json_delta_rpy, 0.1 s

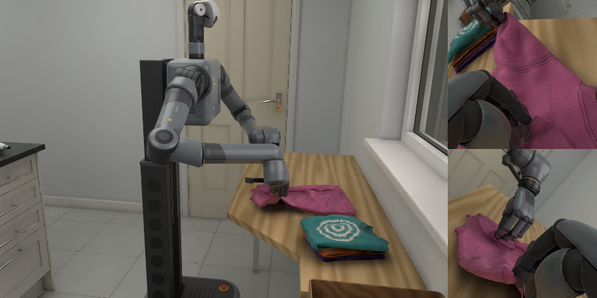R 386 -222 100, 6 40 -92, 12 91 40, 0, tips 16 53 118, 24 57 125, 6 56 125, -13 50 121. L 371 0 44, -2 0 -100, -34 94 1, 0, tips 17 -49 119, 25 -60 125, 6 -55 124, -13 -52 121. Base. Camera 377 -1522 614, -14 96 -26, 99 14 0

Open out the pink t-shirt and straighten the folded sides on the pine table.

{"left": {"position": {"x": -0.4, "y": 3.4, "z": 7.6}, "rotation": {"roll": -0.8, "pitch": 0.1, "yaw": 0.2}}}
